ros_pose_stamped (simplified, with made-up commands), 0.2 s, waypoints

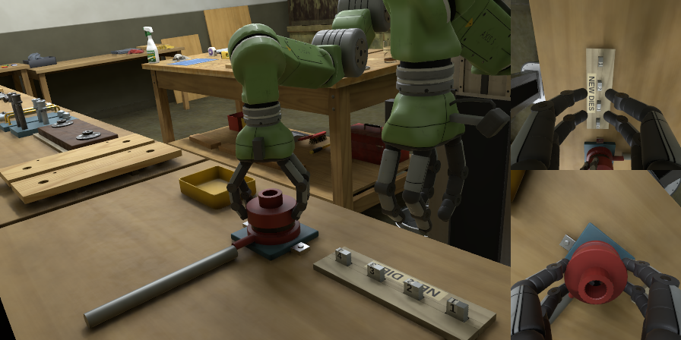R 526 -12 59, 0 0 -100, -68 73 0, 70, tips 20 -43 146, 18 43 146, -18 43 146, -18 -43 146. L 488 258 128, 0 0 -100, 100 7 0, 24, tips 18 20 147, 18 -20 147, -18 -20 147, -18 20 146. Base. Camera 927 588 389, -50 -80 -34, -82 56 -10
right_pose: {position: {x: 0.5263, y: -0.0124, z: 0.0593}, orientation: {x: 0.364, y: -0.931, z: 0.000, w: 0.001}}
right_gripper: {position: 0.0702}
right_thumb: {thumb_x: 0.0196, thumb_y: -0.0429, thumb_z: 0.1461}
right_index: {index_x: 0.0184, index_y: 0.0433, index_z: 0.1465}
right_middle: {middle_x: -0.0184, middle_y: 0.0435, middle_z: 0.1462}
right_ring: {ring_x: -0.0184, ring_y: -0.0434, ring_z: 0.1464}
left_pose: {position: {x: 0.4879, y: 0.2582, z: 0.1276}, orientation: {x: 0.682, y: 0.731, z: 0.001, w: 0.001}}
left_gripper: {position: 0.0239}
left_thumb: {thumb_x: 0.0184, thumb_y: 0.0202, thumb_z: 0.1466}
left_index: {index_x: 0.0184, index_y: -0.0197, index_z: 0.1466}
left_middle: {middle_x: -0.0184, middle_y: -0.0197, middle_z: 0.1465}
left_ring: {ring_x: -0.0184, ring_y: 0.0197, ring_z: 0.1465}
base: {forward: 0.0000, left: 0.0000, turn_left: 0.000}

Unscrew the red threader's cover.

right_pose: {position: {x: 0.5260, y: -0.0118, z: 0.0593}, orientation: {x: 0.586, y: -0.811, z: 0.000, w: 0.002}}
right_gripper: {position: 0.0552}
right_thumb: {thumb_x: 0.0185, thumb_y: -0.0020, thumb_z: 0.1335}
right_index: {index_x: 0.0184, index_y: -0.0160, index_z: 0.1208}
right_middle: {middle_x: -0.0184, middle_y: -0.0167, middle_z: 0.1195}
right_ring: {ring_x: -0.0184, ring_y: 0.0161, ring_z: 0.1207}
left_pose: {position: {x: 0.4876, y: 0.2585, z: 0.1274}, orientation: {x: 0.682, y: 0.731, z: 0.001, w: 0.001}}
left_gripper: {position: 0.0231}
left_thumb: {thumb_x: 0.0184, thumb_y: 0.0196, thumb_z: 0.1471}
left_index: {index_x: 0.0184, index_y: -0.0198, index_z: 0.1469}
left_middle: {middle_x: -0.0184, middle_y: -0.0197, middle_z: 0.1466}
left_ring: {ring_x: -0.0184, ring_y: 0.0197, ring_z: 0.1466}
base: {forward: 0.0008, left: -0.0007, turn_left: 0.000}
